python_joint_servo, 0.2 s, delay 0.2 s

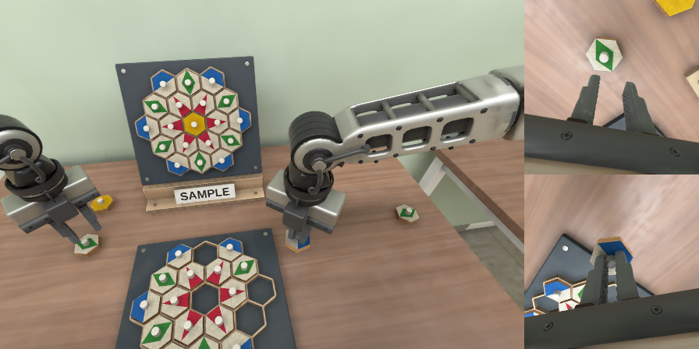R joints 94 33 -108 116 -94 74 -62, 361 -97 83, 0 -1 -100, -57 -82 0, 11. L joints 74 64 -86 106 -99 83 -99, 416 305 70, -1 0 -100, 64 -77 0, 29. Torso joints 385. Base. Camera 121 -8 481, 71 -7 -70, -9 -100 0
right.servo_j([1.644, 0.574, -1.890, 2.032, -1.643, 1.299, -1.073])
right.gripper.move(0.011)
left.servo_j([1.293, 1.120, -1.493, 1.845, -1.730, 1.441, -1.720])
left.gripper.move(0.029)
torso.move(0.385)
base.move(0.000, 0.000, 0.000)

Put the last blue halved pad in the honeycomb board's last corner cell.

right.servo_j([1.600, 0.353, -1.879, 2.100, -1.695, 1.308, -0.963])
right.gripper.move(0.000)
left.servo_j([1.336, 0.901, -1.490, 1.365, -1.695, 1.443, -1.986])
torso.move(0.388)
